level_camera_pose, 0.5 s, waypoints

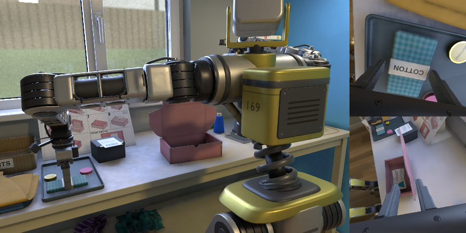R 190 83 1210, -67 71 -23, -32 0 95, 31. L -375 393 811, 0 100 0, -43 0 90, 84. Base. Camera 420, 0 22 98, 100 2 0
R547521552433571477468500595031 L406598453500600500457500590084 B500500500

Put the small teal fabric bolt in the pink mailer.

R547521552433570477469501595031 L406600453500600500457500590044
